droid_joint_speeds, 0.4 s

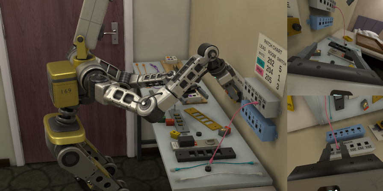R joints 88 69 -43 77 68 -102 11, 490 -534 315, 52 -13 -84, 23 97 0, 29. L joints 53 -3 -49 69 -87 43 -53, 504 -220 157, 10 -98 -15, -100 -10 0, 110. Torso joints 334. Base. Camera -308 -1661 939, 32 85 -42, 93 -36 0

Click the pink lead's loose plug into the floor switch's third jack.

[-0.51, 0.77, 0.05, 0.80, 0.64, 0.18, 0.29, 0.74, 0.00, 0.00, 0.00, -0.01, 0.00, 0.00, 0.00, 0.00, 0.000, 0.000, 0.000, 0.000]
